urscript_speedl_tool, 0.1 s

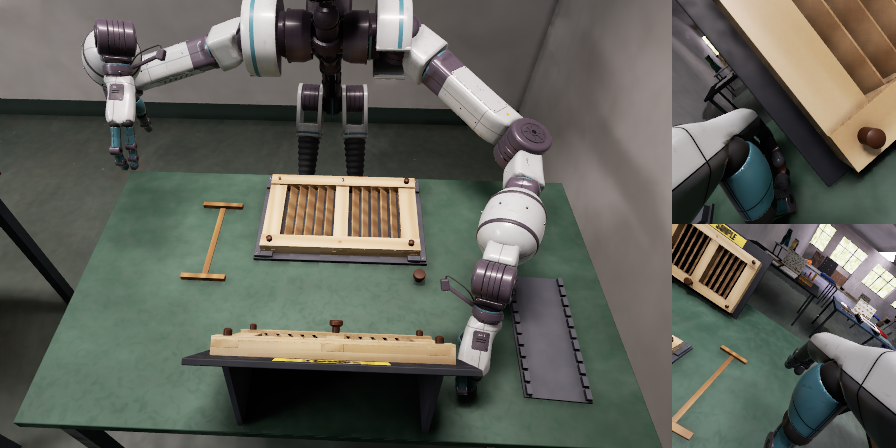R -501 776 921, 0 100 0, -4 0 -100, 119, tips 21 -14 152, 30 130 154, 6 130 155. L 289 1060 431, -1 100 -6, 22 6 97, 2, tips 24 -40 132, 27 -72 135, 9 -54 88. Base. Camera 1055, 0 76 65, 100 0 0

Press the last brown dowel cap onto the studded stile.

speedl(in_tool([0.000, 0.000, 0.000, 0.00, 0.00, 0.00]), a=5) # right
rq_move(0) # right
set_thumb([0.000, 0.000, 0.000]) # right
set_index([0.000, 0.000, 0.000]) # right
set_middle([0.000, 0.000, 0.000]) # right
speedl(in_tool([-0.001, -0.003, -0.039, 0.00, 0.00, 0.00]), a=5) # left
rq_move(255) # left
set_thumb([0.000, 0.000, 0.000]) # left
set_index([0.000, 0.000, 0.000]) # left
set_middle([0.000, 0.000, 0.000]) # left
set_base([0.000, 0.000, 0.00])
